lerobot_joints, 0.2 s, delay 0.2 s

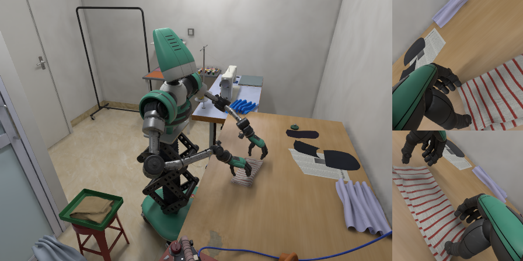R joints 26 54 -44 119 27 -50 35, 484 -144 850, 18 8 -98, 90 38 20, 53, tips 15 13 124, 21 80 126, 4 80 126, -12 81 122, -27 83 109. L joints 54 29 -65 97 24 -73 57, 545 49 846, 2 -1 -100, -100 8 -2, 56, tips 14 -6 125, 21 -77 125, 4 -77 125, -13 -77 122, -28 -79 109. Torso joints 274. Base. Camera 616 -1192 1731, -30 81 -51, 94 34 -1
{"right_j1.pos": 26.4, "right_j2.pos": 53.8, "right_j3.pos": -43.9, "right_j4.pos": 119.1, "right_j5.pos": 27.1, "right_j6.pos": -49.6, "right_j7.pos": 35.0, "right_grip.pos": 55, "right_thumb_x.pos": 15.0, "right_thumb_y.pos": 12.7, "right_thumb_z.pos": 124.5, "right_index_x.pos": 20.8, "right_index_y.pos": 80.1, "right_index_z.pos": 125.7, "right_middle_x.pos": 4.3, "right_middle_y.pos": 80.2, "right_middle_z.pos": 125.6, "right_ring_x.pos": -12.4, "right_ring_y.pos": 80.6, "right_ring_z.pos": 122.1, "right_little_x.pos": -27.3, "right_little_y.pos": 83.0, "right_little_z.pos": 109.4, "left_j1.pos": 53.5, "left_j2.pos": 29.4, "left_j3.pos": -64.9, "left_j4.pos": 97.3, "left_j5.pos": 23.7, "left_j6.pos": -72.7, "left_j7.pos": 57.2, "left_grip.pos": 58, "left_thumb_x.pos": 13.8, "left_thumb_y.pos": -6.3, "left_thumb_z.pos": 124.5, "left_index_x.pos": 21.4, "left_index_y.pos": -77.2, "left_index_z.pos": 125.4, "left_middle_x.pos": 3.9, "left_middle_y.pos": -76.8, "left_middle_z.pos": 124.7, "left_ring_x.pos": -12.6, "left_ring_y.pos": -77.0, "left_ring_z.pos": 121.5, "left_little_x.pos": -27.9, "left_little_y.pos": -79.4, "left_little_z.pos": 109.3, "t1.pos": 274.2, "forward.pos": 0.0, "left.pos": 0.0, "turn_left.pos": 0.0}

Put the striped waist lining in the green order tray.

{"right_j1.pos": 31.3, "right_j2.pos": 47.3, "right_j3.pos": -44.0, "right_j4.pos": 113.5, "right_j5.pos": 26.9, "right_j6.pos": -58.8, "right_j7.pos": 37.3, "right_grip.pos": 42, "right_thumb_x.pos": 15.0, "right_thumb_y.pos": 19.6, "right_thumb_z.pos": 124.5, "right_index_x.pos": 20.8, "right_index_y.pos": 73.5, "right_index_z.pos": 125.8, "right_middle_x.pos": 4.3, "right_middle_y.pos": 74.2, "right_middle_z.pos": 125.6, "right_ring_x.pos": -12.4, "right_ring_y.pos": 74.4, "right_ring_z.pos": 121.1, "right_little_x.pos": -27.3, "right_little_y.pos": 77.1, "right_little_z.pos": 109.4, "left_j1.pos": 55.2, "left_j2.pos": 29.6, "left_j3.pos": -64.7, "left_j4.pos": 94.2, "left_j5.pos": 28.8, "left_j6.pos": -67.3, "left_j7.pos": 48.6, "left_grip.pos": 41, "left_thumb_x.pos": 15.2, "left_thumb_y.pos": -17.1, "left_thumb_z.pos": 124.6, "left_index_x.pos": 21.4, "left_index_y.pos": -72.3, "left_index_z.pos": 125.4, "left_middle_x.pos": 3.9, "left_middle_y.pos": -72.8, "left_middle_z.pos": 125.7, "left_ring_x.pos": -12.6, "left_ring_y.pos": -74.0, "left_ring_z.pos": 121.5, "left_little_x.pos": -27.9, "left_little_y.pos": -75.4, "left_little_z.pos": 109.3, "t1.pos": 274.2, "forward.pos": -0.2, "left.pos": 0.0, "turn_left.pos": 0.0}
